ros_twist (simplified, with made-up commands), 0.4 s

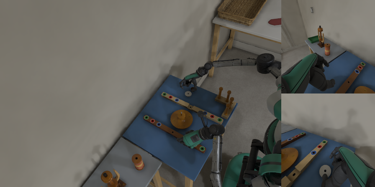R 634 -284 41, -3 57 -82, 100 5 -1, 37, tips 15 11 112, 15 82 113, 6 44 74, -10 41 66, -22 39 60. L 519 126 188, 50 -30 -81, -51 -86 0, 28, tips 15 -17 124, 15 -77 126, 6 -43 74, -10 -40 66, -22 -39 60. Base. Camera 314 674 1401, 36 -48 -80, -89 -43 -15

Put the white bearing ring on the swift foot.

right_twist: {linear: {x: -0.014, y: 0.002, z: -0.001}, angular: {x: -0.01, y: -0.02, z: 0.25}}
right_gripper: {position: 0.036}
right_thumb: {thumb_x: 0.000, thumb_y: 0.000, thumb_z: 0.000}
right_index: {index_x: 0.000, index_y: 0.000, index_z: 0.000}
right_middle: {middle_x: 0.000, middle_y: 0.000, middle_z: 0.000}
right_ring: {ring_x: 0.000, ring_y: 0.000, ring_z: 0.000}
right_little: {little_x: 0.000, little_y: 0.000, little_z: 0.000}
left_twist: {linear: {x: 0.000, y: 0.000, z: 0.000}, angular: {x: 0.00, y: 0.00, z: 0.00}}
left_gripper: {position: 0.028}
left_thumb: {thumb_x: 0.000, thumb_y: 0.000, thumb_z: 0.000}
left_index: {index_x: 0.000, index_y: 0.000, index_z: 0.000}
left_middle: {middle_x: 0.000, middle_y: 0.000, middle_z: 0.000}
left_ring: {ring_x: 0.000, ring_y: 0.000, ring_z: 0.000}
left_little: {little_x: 0.000, little_y: 0.000, little_z: 0.000}
cmd_vel: {linear: {x: 0.000, y: 0.000}, angular: {z: 0.000}}
